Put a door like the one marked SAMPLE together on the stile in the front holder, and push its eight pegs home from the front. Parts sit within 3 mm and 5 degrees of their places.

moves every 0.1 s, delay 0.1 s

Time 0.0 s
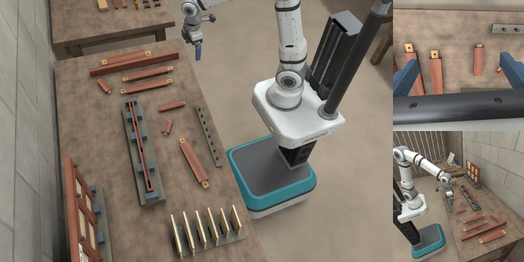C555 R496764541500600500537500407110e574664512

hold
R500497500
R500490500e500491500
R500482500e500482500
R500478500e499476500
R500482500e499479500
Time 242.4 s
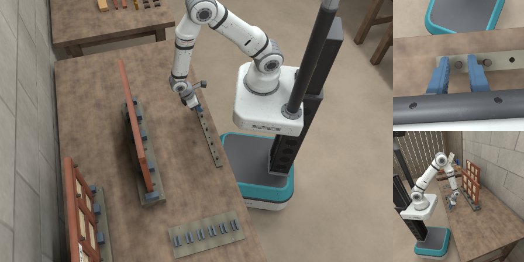C555 R504824505540591511526500404024e504681503

hold
hold
R500500500500500500476
hold
hold
hold
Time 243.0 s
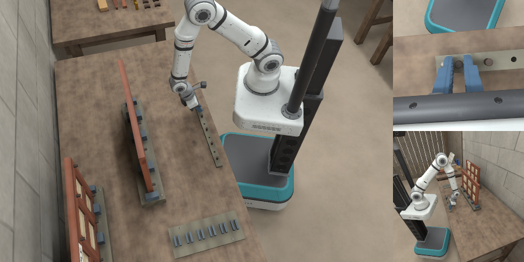C555 R504824505540591511526500404010e504681503

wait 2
R501498500
R501495500
R500488500
R500480500
R500477500
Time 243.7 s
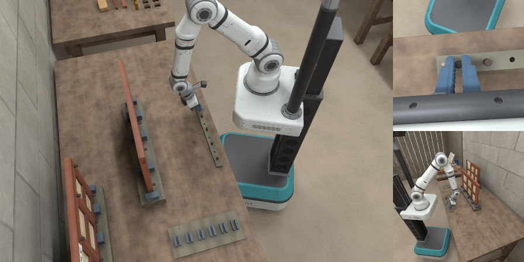C555 R504821505540591511526500404009e507678504

R501481500
R500488500
R500494500
hold
hold
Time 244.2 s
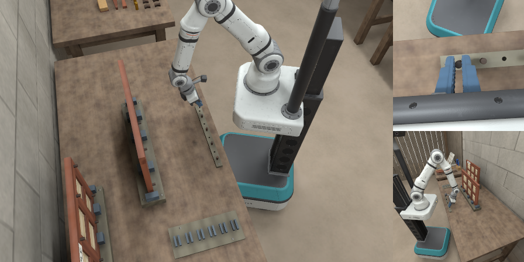C555 R504814505540591511526500404009e512674505

hold
R496500500500500503500
R492501500499500506500
R484502500497499512500
R477502501496499517500
R470502501495499522500
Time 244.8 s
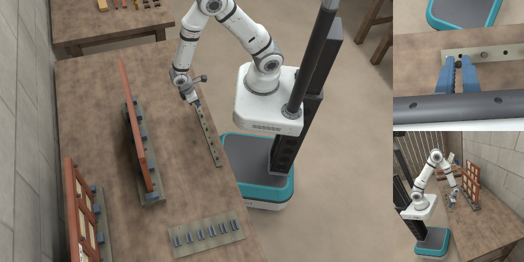C555 R500815505530595509527501404009e514672506

R466502501494499524500
R463502500494499525500
R462501500494499525500
R461501500494499525500
R461500501493500525500
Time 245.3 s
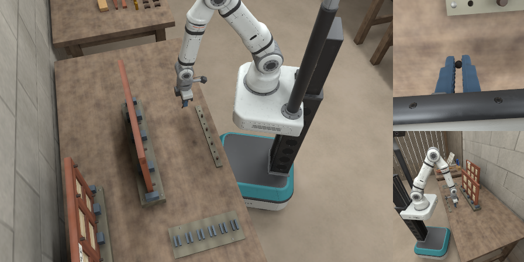C555 R482816505489599500528503404009e517669510

R460500501493500525500
R461499501493500524500
R462499502494500523500
R463499501493500523500
R463499501493500523500
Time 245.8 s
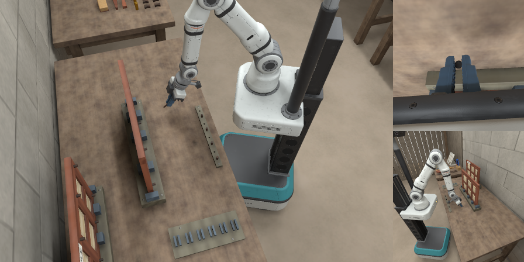C555 R462816506450586489527503404009e509675514

R463498501493500523500
R463497501493500523500
R464497501492500522500
R466498501492500521500
R469499501493500519500
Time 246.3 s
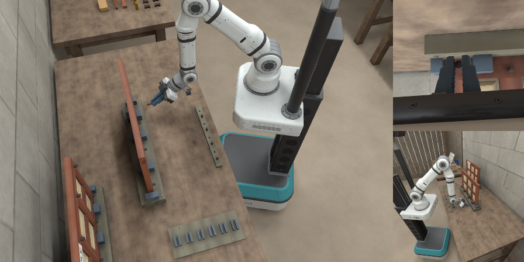C555 R444814507422559480526501403009e496689519

R476500500495500514500
R483501499497500509500
R490501499499500505500
R494501499
hold
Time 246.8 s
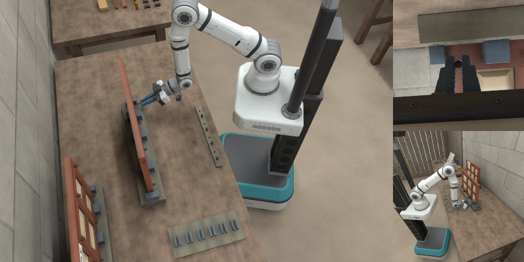C555 R434814506412542477526500403009e490697520

hold
hold
R499500500
R497500499
R496500498
R495499498
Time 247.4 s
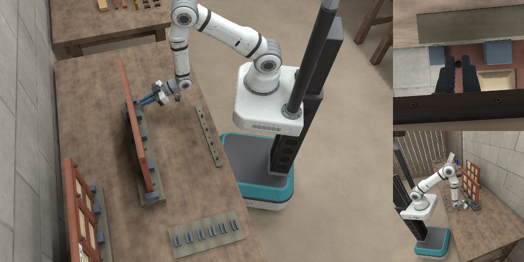C555 R433815506412542477526501403009e490697519

R495499499
R495499499
R495500499
R494500499
R494500499
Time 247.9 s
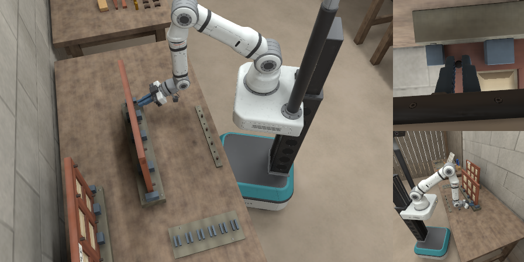C555 R431814505412542477526501403009e490697519

R494500499
R494500499
R494500499500500500500
R494500499
R494500499
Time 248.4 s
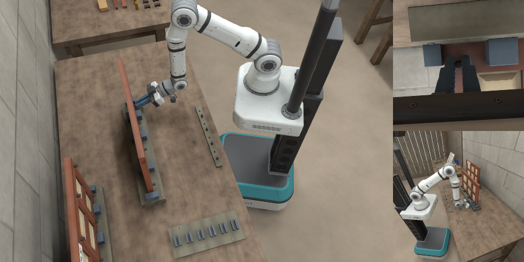C555 R428814505412542476527500404009e489698518

R494500499
R500500500
hold
hold
hold
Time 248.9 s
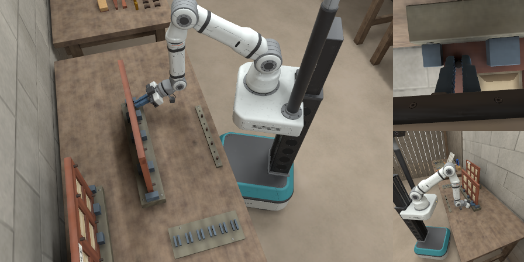C555 R427814504412542476526500404009e489698518

hold
hold
R500500500500500500511
hold
hold
hold
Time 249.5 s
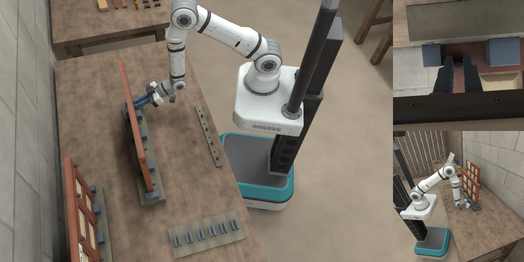C555 R427815504412542476526500404020e489698518

hold
R504500501
R509500502
R517500503501500497500
R525500503502500493504
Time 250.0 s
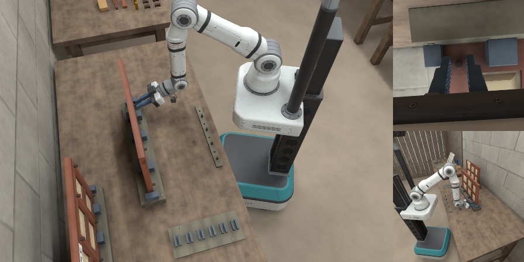C555 R430815505413543476526501404020e490697519

R532501501504500488500
R537502498505500483500
R539502495506500479500
R540502494507500477500
R540502494508500477500
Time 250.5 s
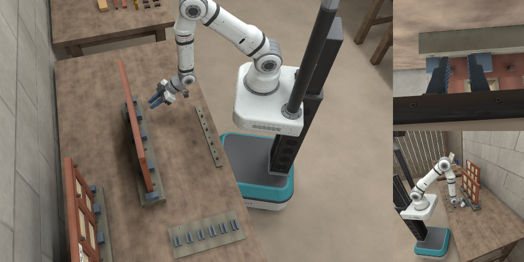C555 R448816504429568481526501404024e500683515

R540502494507500477500
R541501494507500477500
R541500494507500477500
R541500493507500476500
R541500494507500476500
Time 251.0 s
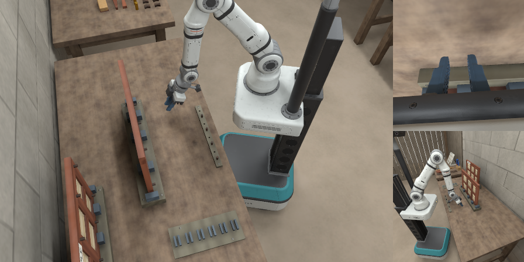C555 R469816501461592491527502404024e513672509

R542499494507500475500
R543499494507500474500
R544498493507501473500
R545498494507501473500
R544497494507501472500
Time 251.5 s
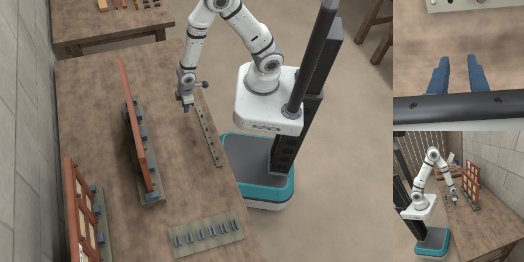C555 R491815498504600503527501404024e518669503

R542497494507501472500
R533499495506501476500
R525500496504500482500
R515502498502500489500
R507502499501500494500
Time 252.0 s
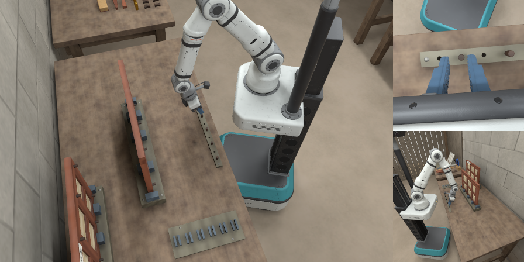C555 R506815495539592511527500404024e513674498

R502502500
hold
hold
hold
R500505500
R501511500
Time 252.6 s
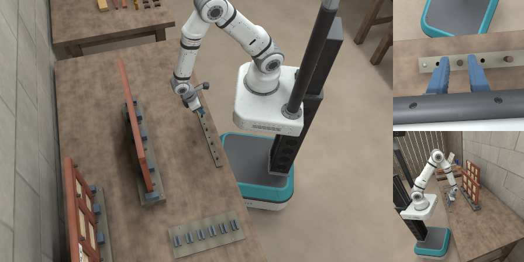C555 R507816495541591511527500404024e512675498

R501517499
R500519499
R500516500
R500510500
R499505500500500501500
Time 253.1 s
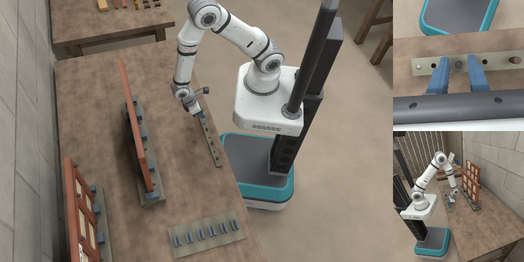C555 R507824495541590511527500404024e506681496

hold
R500500500
R501499500500500500476
hold
R500500500
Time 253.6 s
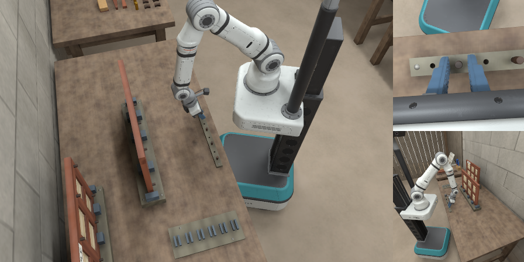C555 R507824495540591511527500404016e506681496

hold
hold
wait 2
R500497500
R500492500
R500484500
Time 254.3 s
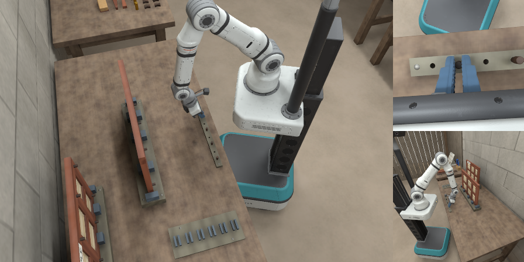C555 R507824495540591511527500404009e507680496

R500478500
R500479500
R501483500
R501491500
hold
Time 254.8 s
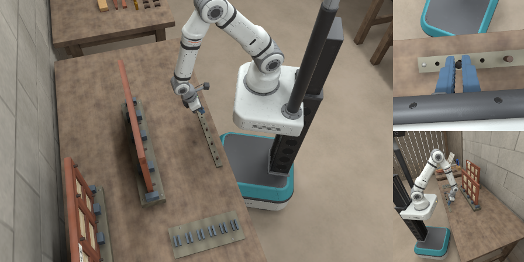C555 R507815495540591511527500404009e513674498

hold
hold
R496496501499500503500
R490493502499500507500
R482487503498500513500
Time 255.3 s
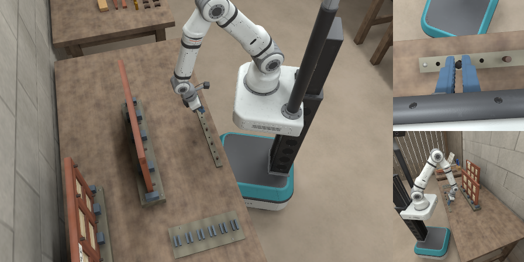C555 R506813495538592511527500404009e515672499

R474482504497500519500
R467475505495500524500
R463471506494500527500
R460469506494500528500
R458467507494500528500
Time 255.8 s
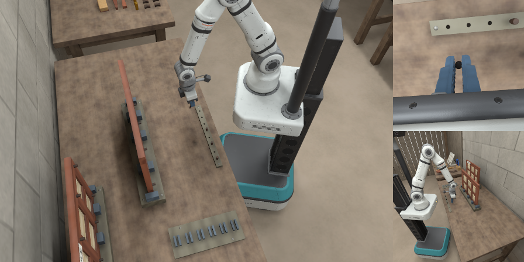C555 R491802498502600503526503403009e533660507

R456465507494500528500
R455463508494501529500
R449457508493501532500
R443450509491500534500
R441446510490499534500
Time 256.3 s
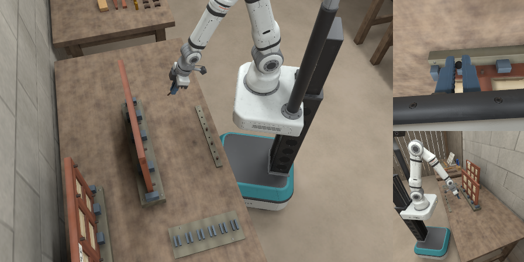C555 R467783501452588493523505403009e547655514

R443447510490499532500
R447450509490498530500
R451454508491497527500
R460465506493497521500
R469477504495498514500
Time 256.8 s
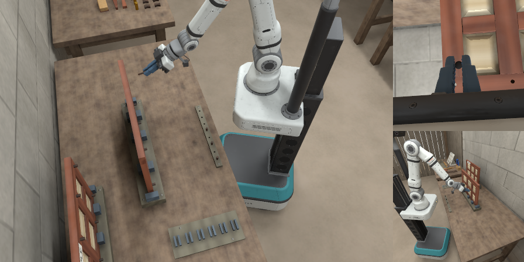C555 R441758506417551479525501403009e546655518

R481489501497499508500
R490497500
hold
hold
hold
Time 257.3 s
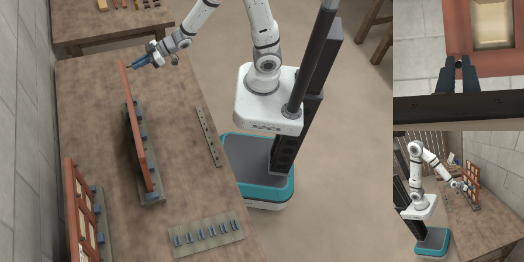C555 R434754506412541476527500404009e542656518

R500501499
R498501498
R496501498
R495500498
R494500499
R494500499500500499500
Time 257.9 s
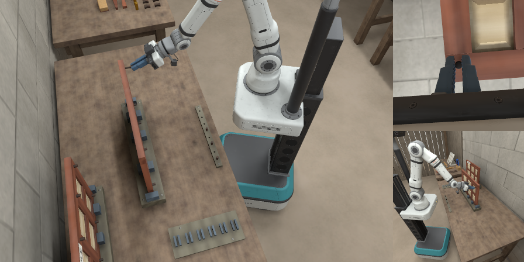C555 R432754506412542476527500404009e540657518

R494500499
R495500498501501499500
R495500498501501499500
R494500498
R494500499500500498500
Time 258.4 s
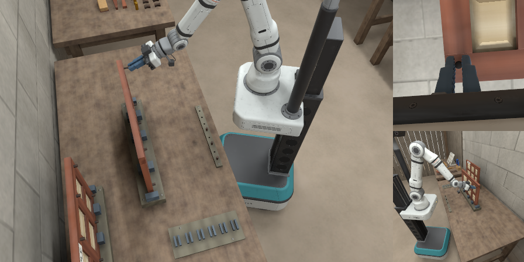C555 R430754505413543477526500403009e539657518

R494500499
R495499498501500498500
R494500498
R494500498501500498500
R494500499
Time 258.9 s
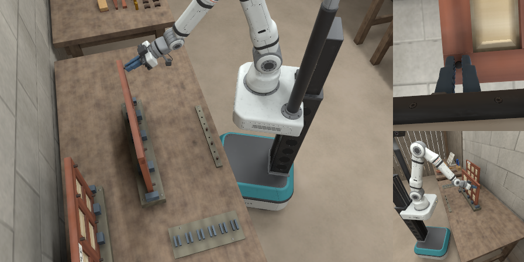C555 R427754504414546477526500403009e538658517

R495500499
R496500499
R496500499
R496500499
R496500499
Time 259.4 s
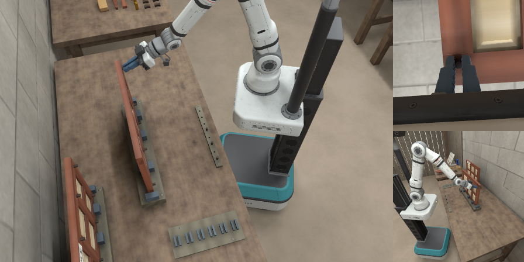C555 R424754503415547477526500403009e537658517

R496500499
R495500499
R500500500
hold
hold
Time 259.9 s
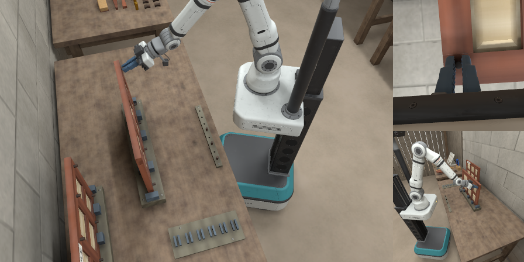C555 R424754503415547477526500403009e537658517

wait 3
R500500500
R502500501499500501500
R504500501499500502500
R505500502499500503500
R505500502499500503500
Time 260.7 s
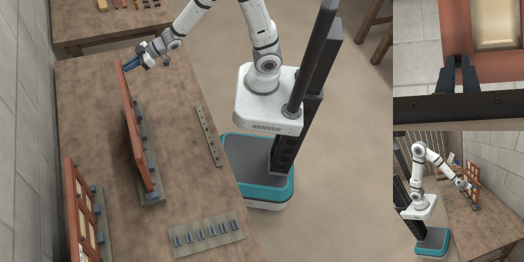C555 R425754504414545477526500403009e537658517

R504500501499500503500
hold
R502500500500500501511
R501500500
hold
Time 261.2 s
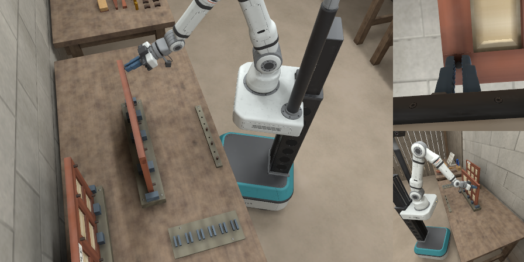C555 R427754504412542476526500403013e537658518

hold
hold
R504500501
R510501502500500499500
R520505501501500496500
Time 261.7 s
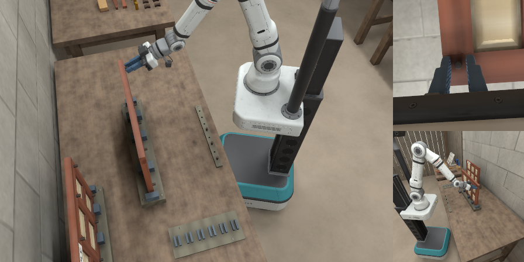C555 R428755504412542476526500403020e538658518

R528512498502501493504
R537521493503502488500
R542529488504502483500
R546535485505502479500
R547539482506501477500
